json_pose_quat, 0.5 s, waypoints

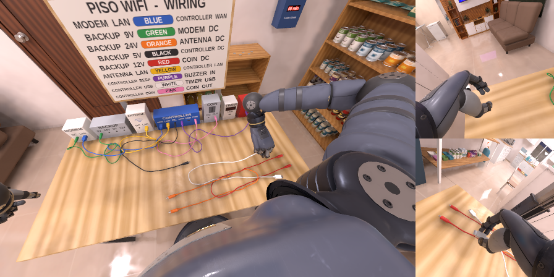R 293 -381 99, -1 -12 -99, -100 9 0, 10, tips 15 35 124, 23 59 126, 6 61 125, -10 43 56, -22 41 51. L 444 419 175, 35 -4 -93, -11 -99 0, 22, tips 14 -28 124, 23 -65 125, 7 -66 125, -10 -40 66, -22 -39 59. Base. Head -26 54. Camera 116 -32 622, 52 -25 -81, -44 -90 0
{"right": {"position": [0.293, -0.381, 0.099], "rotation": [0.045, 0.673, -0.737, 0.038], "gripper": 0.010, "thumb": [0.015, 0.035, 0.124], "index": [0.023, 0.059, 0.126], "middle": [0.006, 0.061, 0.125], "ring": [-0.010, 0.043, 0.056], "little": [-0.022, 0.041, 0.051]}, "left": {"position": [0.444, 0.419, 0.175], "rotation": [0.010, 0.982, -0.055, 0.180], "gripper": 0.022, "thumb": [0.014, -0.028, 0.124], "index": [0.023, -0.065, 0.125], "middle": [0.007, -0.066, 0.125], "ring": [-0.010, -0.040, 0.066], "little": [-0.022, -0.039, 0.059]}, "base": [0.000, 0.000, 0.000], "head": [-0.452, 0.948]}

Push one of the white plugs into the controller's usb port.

{"right": {"position": [0.392, -0.281, 0.099], "rotation": [0.046, 0.856, -0.508, 0.081], "gripper": 0.000, "thumb": [0.019, 0.063, 0.112], "index": [0.021, 0.044, 0.120], "middle": [0.006, 0.049, 0.120], "ring": [-0.011, 0.042, 0.056], "little": [-0.021, 0.041, 0.052]}, "left": {"thumb": [0.015, -0.028, 0.124], "little": [-0.021, -0.039, 0.058]}}
